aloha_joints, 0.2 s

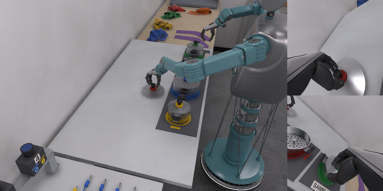R joints 76 77 -79 128 56 -60 48, 440 -299 1023, 0 0 -100, 98 17 0, 26, tips 15 26 124, 21 67 125, 4 67 125. L joints 79 50 -97 89 53 -41 45, 570 267 905, -1 0 -100, -98 20 1, 39, tips 15 -20 124, 21 -74 125, 4 -74 125. Torso joints 364. Base. Camera -59 1418 1796, 42 -68 -60, -85 -52 0
[1.373, 0.868, -1.697, 1.545, 0.919, -0.711, 0.792, 0.40, 0.015, -0.020, 0.124, 0.021, -0.074, 0.125, 0.004, -0.074, 0.125, 1.324, 1.349, -1.377, 2.230, 0.970, -1.041, 0.845, 0.27, 0.015, 0.026, 0.124, 0.021, 0.067, 0.125, 0.004, 0.067, 0.125, 0.364, 0.000, 0.000, 0.000]

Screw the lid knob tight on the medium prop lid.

[1.289, 0.802, -1.582, 1.593, 0.662, -1.046, 1.308, 0.40, 0.015, -0.020, 0.124, 0.021, -0.073, 0.125, 0.004, -0.074, 0.125, 1.323, 1.349, -1.378, 2.228, 0.970, -1.039, 0.845, 0.27, 0.015, 0.026, 0.124, 0.021, 0.067, 0.125, 0.004, 0.067, 0.125, 0.364, 0.000, 0.000, 0.000]
